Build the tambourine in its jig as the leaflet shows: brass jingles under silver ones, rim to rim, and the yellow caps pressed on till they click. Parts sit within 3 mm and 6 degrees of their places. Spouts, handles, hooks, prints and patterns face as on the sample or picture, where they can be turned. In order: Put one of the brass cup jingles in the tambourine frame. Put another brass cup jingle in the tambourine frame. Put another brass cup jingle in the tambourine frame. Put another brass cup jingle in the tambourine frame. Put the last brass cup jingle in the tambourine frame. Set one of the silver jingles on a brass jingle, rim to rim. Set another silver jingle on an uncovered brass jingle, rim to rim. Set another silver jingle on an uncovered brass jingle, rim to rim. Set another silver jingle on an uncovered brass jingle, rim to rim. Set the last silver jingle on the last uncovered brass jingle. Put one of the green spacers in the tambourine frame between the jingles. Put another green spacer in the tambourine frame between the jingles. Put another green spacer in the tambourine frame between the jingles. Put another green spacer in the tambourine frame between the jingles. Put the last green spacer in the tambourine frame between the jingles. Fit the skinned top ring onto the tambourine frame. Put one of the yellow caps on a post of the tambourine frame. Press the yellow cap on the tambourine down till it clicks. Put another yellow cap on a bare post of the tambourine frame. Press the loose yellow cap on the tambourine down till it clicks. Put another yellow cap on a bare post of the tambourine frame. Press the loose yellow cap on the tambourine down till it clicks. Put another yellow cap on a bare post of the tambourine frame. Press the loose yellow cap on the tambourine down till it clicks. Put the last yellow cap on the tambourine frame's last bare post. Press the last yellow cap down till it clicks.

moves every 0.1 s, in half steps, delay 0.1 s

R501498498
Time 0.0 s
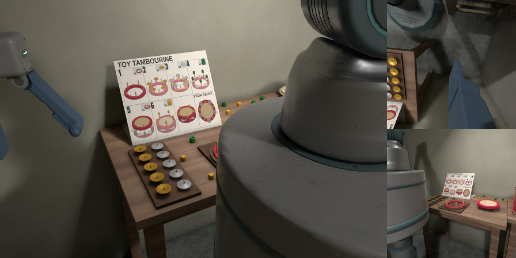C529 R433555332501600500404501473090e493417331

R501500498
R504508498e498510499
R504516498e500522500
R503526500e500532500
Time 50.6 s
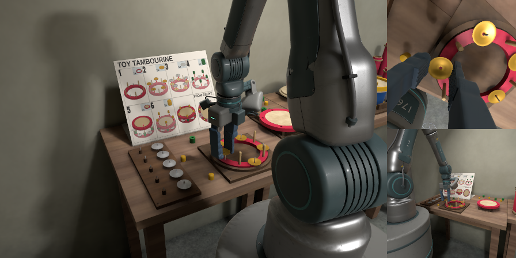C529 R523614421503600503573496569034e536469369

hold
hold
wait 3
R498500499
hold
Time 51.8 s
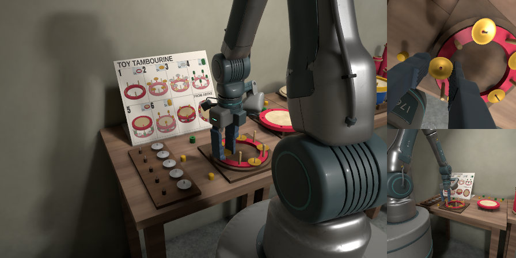C529 R523615421504600503573495569034e536470370

R502514497
R501518498
R500518500
R500514497
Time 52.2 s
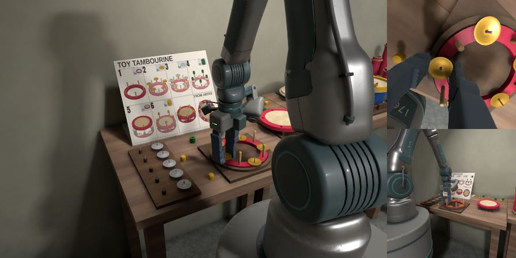C529 R524619421504600503573495569034e535471373

R500506497
hold
hold
R501498498500500500510
R501498498500500500507
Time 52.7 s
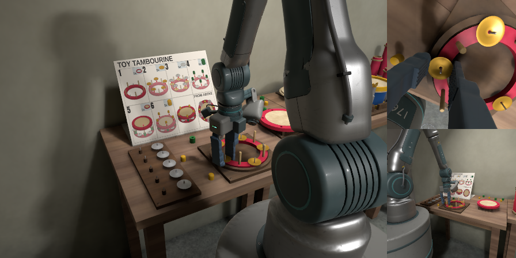C529 R523620421504600503573495569034e534472374

hold
hold
hold
R500494500
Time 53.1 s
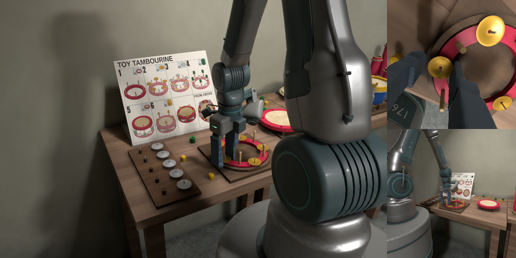C529 R524620421504600503573495569041e534472374

R502488501
R503474500
R501462498500498500500
R494460501500490500500
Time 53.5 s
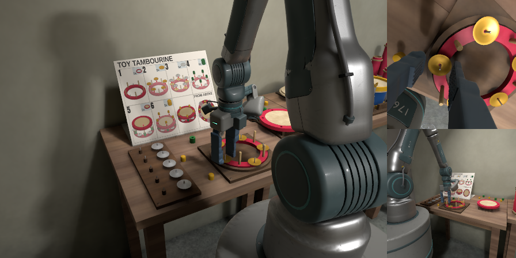C529 R524615421504600503572495569041e536470370

R486466502500482500500
R483470499500472500500
R483470499500466500500
R482472501500464500500
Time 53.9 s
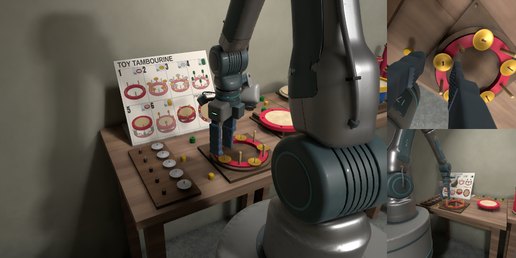C529 R520608422503600504557495582041e536467364

R480474502500462500500
R479476501500462500500
R476476501500464500500
R476478501500464500500
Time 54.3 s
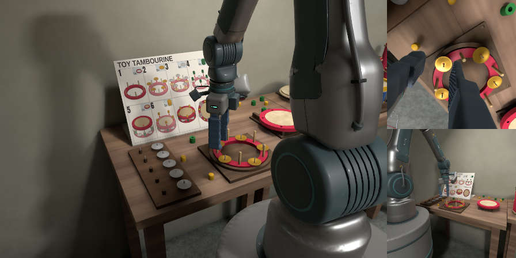C529 R516603422502600504532495595041e536466361

R473482502502464501500
R472486500500464503500
R472488500499464502500
R470490502500464500500
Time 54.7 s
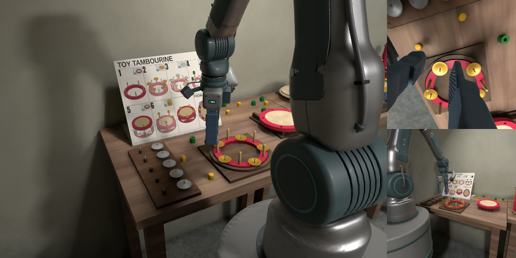C529 R509600423500600504505496600041e535466359

R469492501500462500500
R469494501500462500500
R469496504500464500500
R470498502502464501500
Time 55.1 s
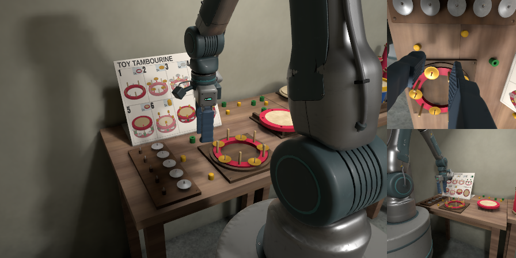C529 R502599424499600504476496597041e532467360

R469498501500464503500
R469498501499464502500
R470498502500464500500
R469500501500464500500
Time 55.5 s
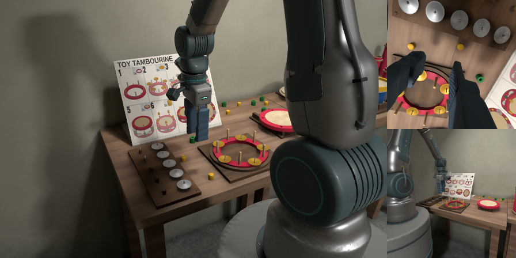C529 R495599424498600504450496587041e530468362

R469502501502464501500
R470504502502464501500
R470504502500462500500
R470506502499462502500
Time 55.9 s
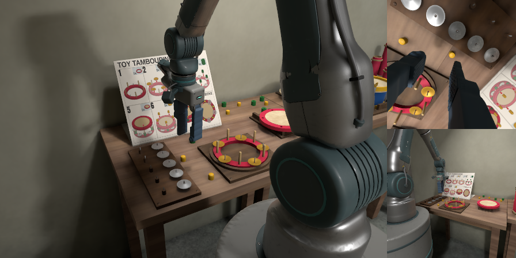C529 R489600425497600503431495572041e527469364

R472510500499464502500
R474512500502464501500
R474512500502464501500
R474514500500464500500
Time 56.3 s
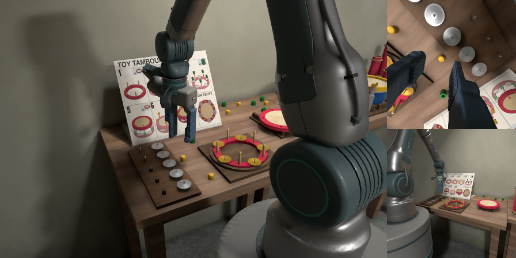C529 R482603425496600502412495546041e523471367

R475514503500464500500
R476516501500464500500
R477516500500464503500
R477518500500462503500
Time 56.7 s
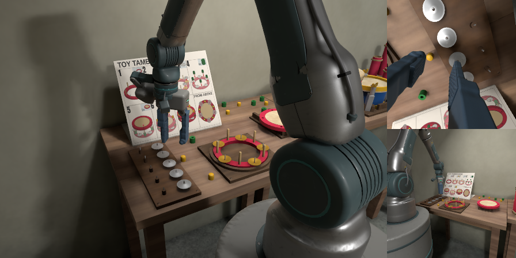C529 R477607426496600501403496524041e519473370

R479518501500464500500
R479522501500470500500
R477522500500476500500
R480518499500486500500
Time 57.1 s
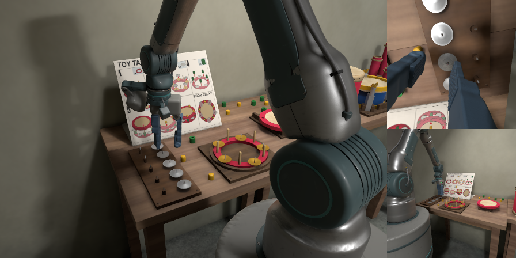C529 R472612426495600499400495499041e515477374

R484512500
hold
R500498500500500503500
hold
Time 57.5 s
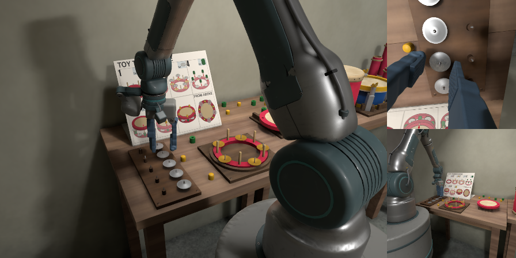C529 R469614426495600499400495494041e512479376

hold
hold
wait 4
R503510500
R503522500
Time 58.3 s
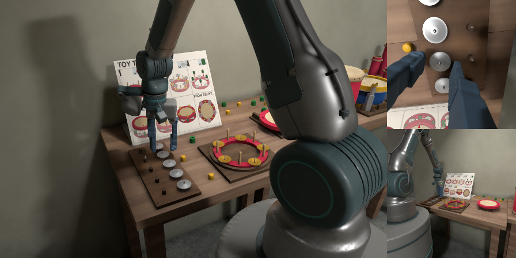C529 R469615427495600499400494494041e512479376

R503526500
R502522497
R504512498
R504504498
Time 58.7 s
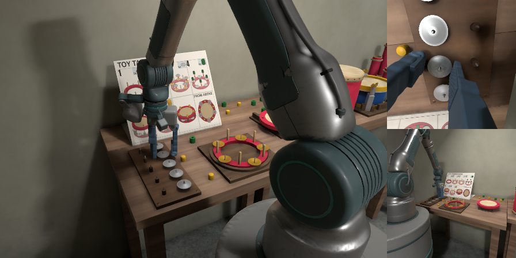C529 R469620427495600499400495494041e510482379

hold
hold
R503498500500500500491
hold
hold
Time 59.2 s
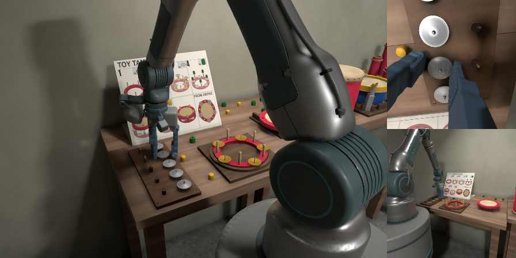C529 R470621427495600499400495494039e510482379

hold
R501496498500500500496
hold
R501496498
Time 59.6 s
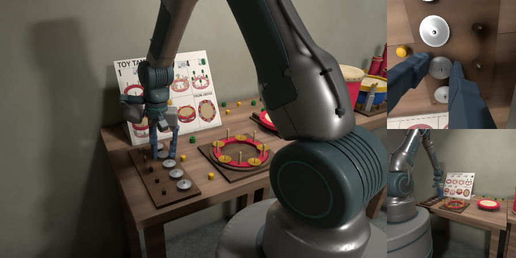C529 R470621427495600499400495494034e510482379

R501490498
R501480498
R503468500
R503456500500498500500
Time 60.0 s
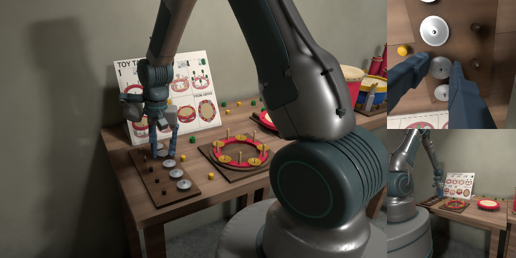C529 R470618426495600499400495494034e511480377

R507442501500490500500
R514436501500480500500
R535450507500470500500
R557468515500464500500
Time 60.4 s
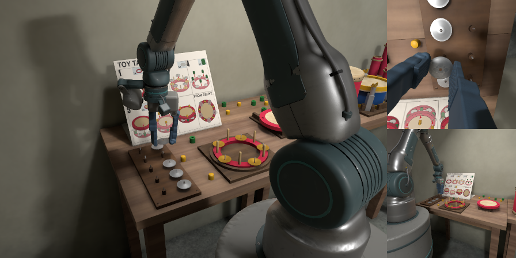C529 R472606427495600499401495484034e517475372

R570484518500462500500
R575494518500462500500
R575498518501462498500
R575498518501462498500
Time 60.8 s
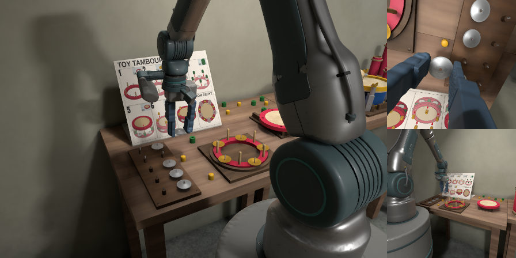C529 R487604431494600497410494456034e525473373

R576498517501462498500
R575498518500462497500
R573498517500462497500
R573498517501462498500
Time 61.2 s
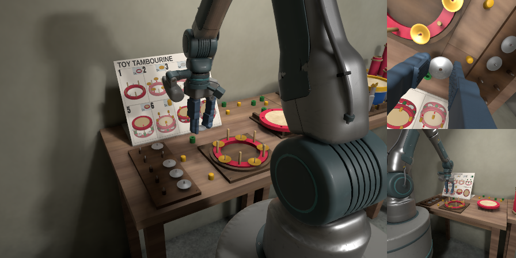C529 R503604435496600496427494432034e531472374

R575496518500462500500
R575496518500462500500
R575498518501462498500
R573500517501462498500
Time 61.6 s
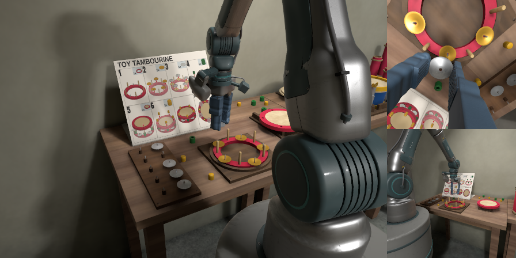C529 R519604440496600495449493414034e537472376

R570506518501462498500
R566516517501464498500
R547534512500470497500
R526548506500476497500
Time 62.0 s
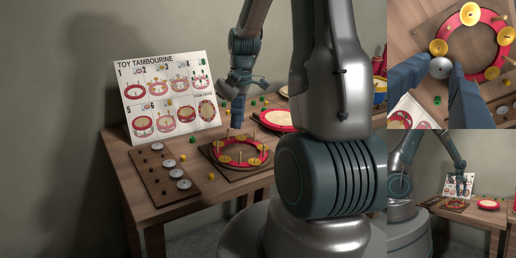C529 R534606444498600494474494404034e542475381

R510542500501486498500
R501526498
R498510496
hold
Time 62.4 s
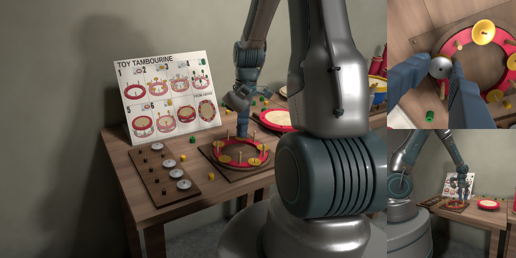C529 R536615444499600494483494402034e542477386

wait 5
R498498499
hold
hold
hold
R500506497
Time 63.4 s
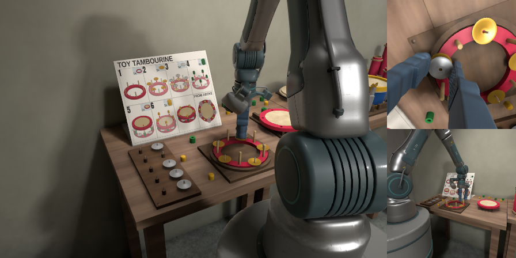C529 R536615444499600494483494402034e542477386

R500512497
R498514499
R498512499
R501508498
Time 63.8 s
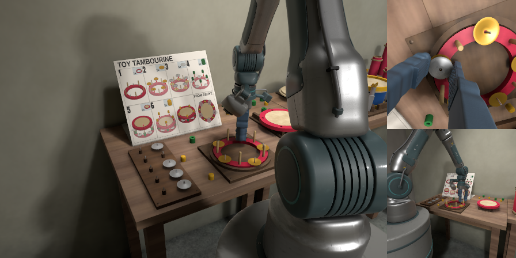C529 R535618444499600494483494402034e542479388

R501504498
hold
hold
R500500497500500500510
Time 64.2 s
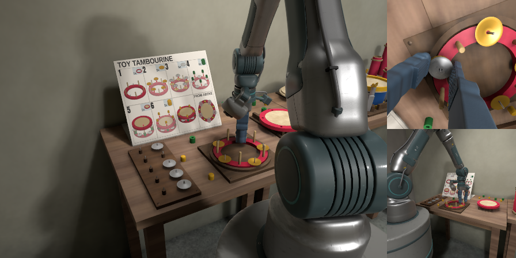C529 R536619444499600494483494402034e542479388

R500500497500500500507
hold
hold
hold
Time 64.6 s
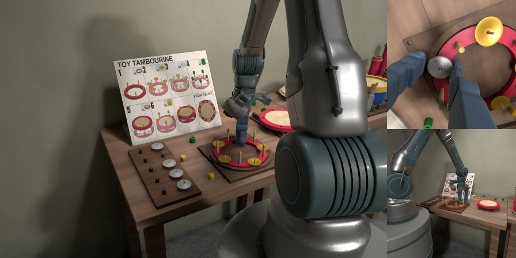C529 R536619444499600494483494402041e542479389

R500494497
R500490497
R498478496
R498464496
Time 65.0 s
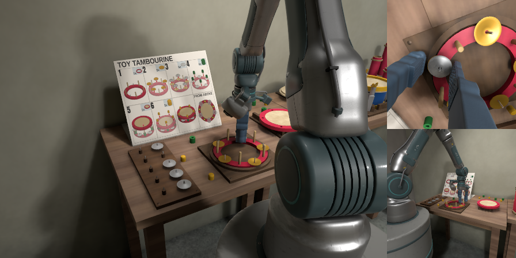C529 R535617444499600494483494402041e542478387

R478468493500492500500
R451482491500482500500
R433492491500472500500
R429496490500466500500
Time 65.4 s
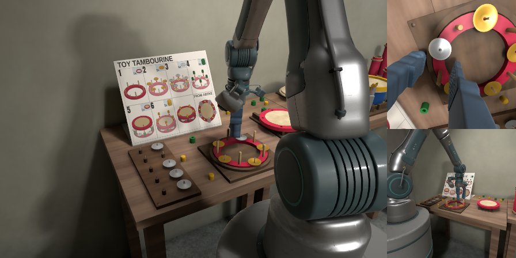C529 R527613442500600494495494400041e538476384

R427496488500464500500
R427498488500464500500
R427498488499464502500
R429498490499464502500
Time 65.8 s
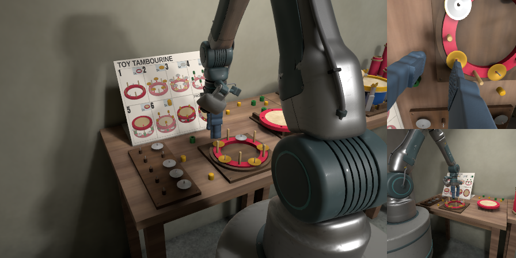C529 R511613440502600494522494403041e530477383

R429496490500464503500
R427498488500464503500
R427498488500464500500
R429498490500464500500
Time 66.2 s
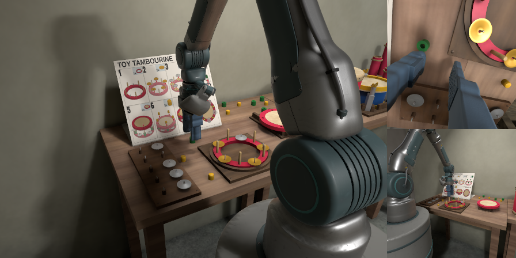C529 R495612438503600495548494413041e522479382

R430500488500464503500
R432500489500464503500
R433504491500468500500
R438506492500474500500
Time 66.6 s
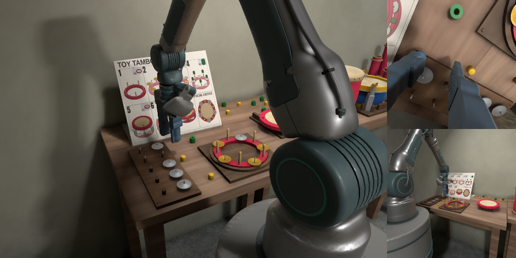C529 R479613436504600496570494428041e514481382

R455504492500484503500
R474502494500494503500
R488500498
hold
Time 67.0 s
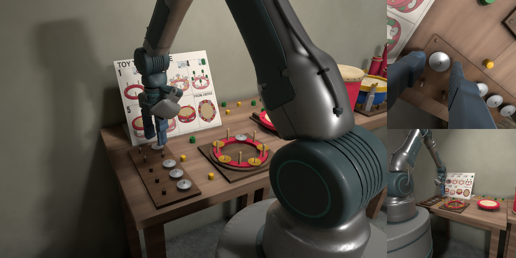C529 R472614435504600496575494434041e510483382

hold
hold
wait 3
R504498498
hold
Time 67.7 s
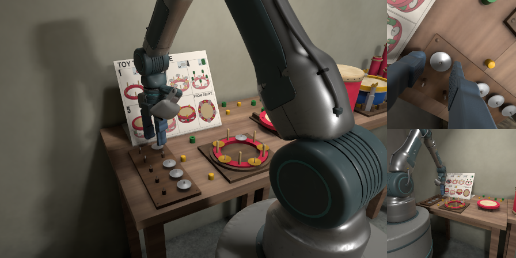C529 R472615435504600496575494434041e510483382

hold
R503496500
hold
R501502498
R501514498
R501522498
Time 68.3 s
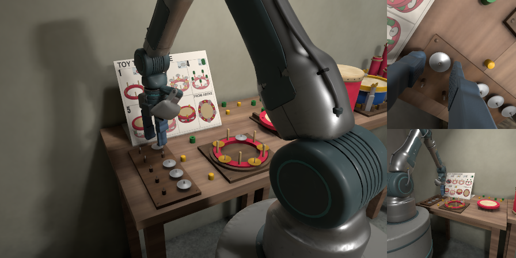C529 R472616435504600496575494434041e509484383

R503524500
R502520501
R500510500
R500502500
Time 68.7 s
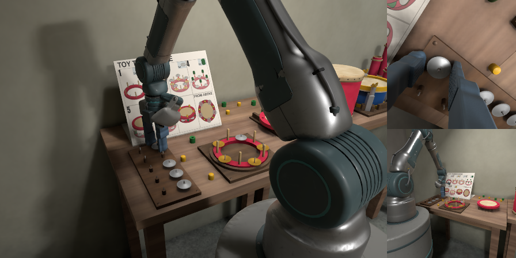C529 R472621435504600496575494434041e508486385

hold
R501496498500500500491
hold
hold
R503498500
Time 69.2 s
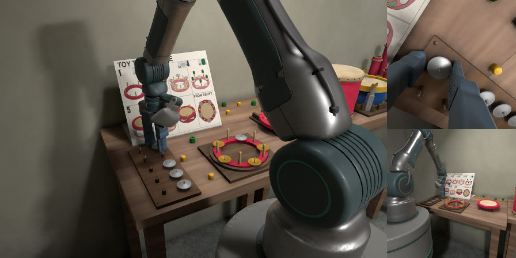C529 R472621435504600496575494434035e508486385

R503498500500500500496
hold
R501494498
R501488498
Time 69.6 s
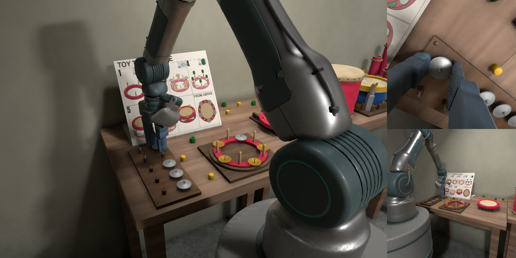C529 R472621436504600496575494434034e508486385

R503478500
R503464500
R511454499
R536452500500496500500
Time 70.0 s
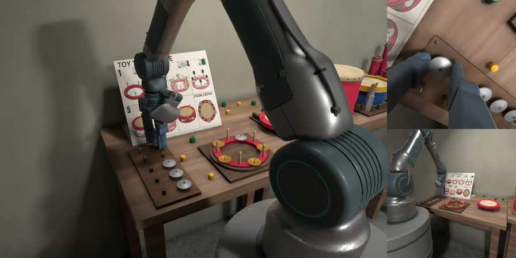C529 R472615436504600496575494434034e510483382

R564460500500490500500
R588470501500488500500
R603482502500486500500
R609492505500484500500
